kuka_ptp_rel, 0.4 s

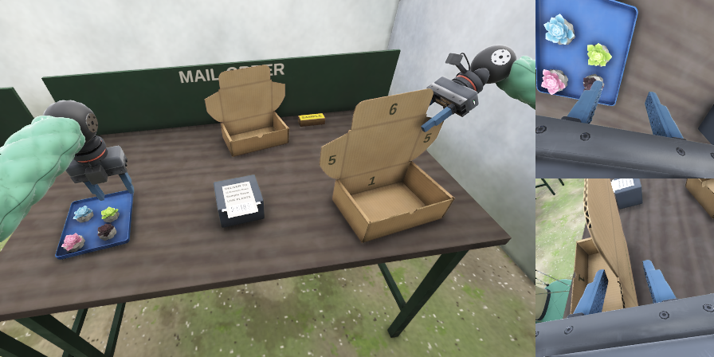R joints 90 47 -74 87 134 -73 -55, 849 -163 1035, -9 81 -58, 100 9 -3, 50. L joints 119 59 -121 74 105 -83 16, 877 630 937, 9 0 -100, 9 -100 1, 60. Torso joints 469. Base. Camera 312 350 1416, 73 -14 -67, -21 -98 -3

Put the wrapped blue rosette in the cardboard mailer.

R: PTP_REL {A1 0.01, A2 -0.16, A3 -0.06, A4 0.28, A5 -0.11, A6 0.34, A7 0.28}
L: PTP_REL {A1 -7.12, A2 -6.88, A3 0.17, A4 -24.13, A5 4.36, A6 -4.75, A7 -16.98}
